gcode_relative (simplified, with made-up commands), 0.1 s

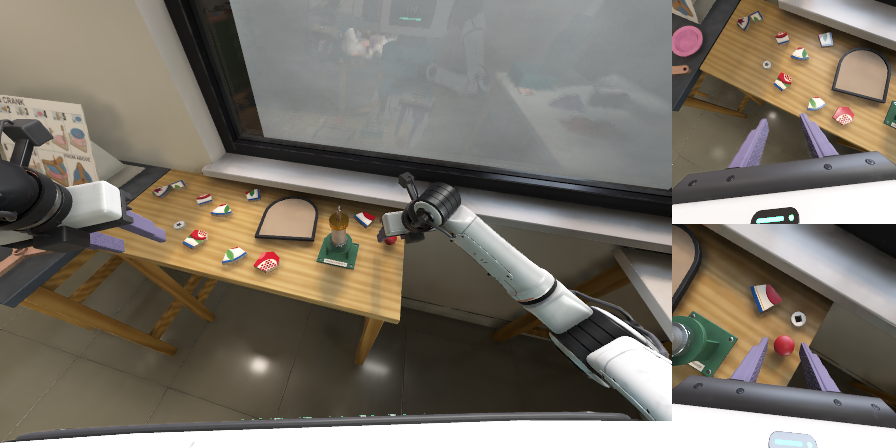R 543 -173 815, 43 6 -90, 14 -99 0, 58. L 410 362 991, 40 14 -91, 32 -95 0, 58. Base. Camera 148 -2 1327, 66 -2 -75, -2 -100 0

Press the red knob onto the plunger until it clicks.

T1 G91 G1 X0.7 Y0.3 Z-3.1
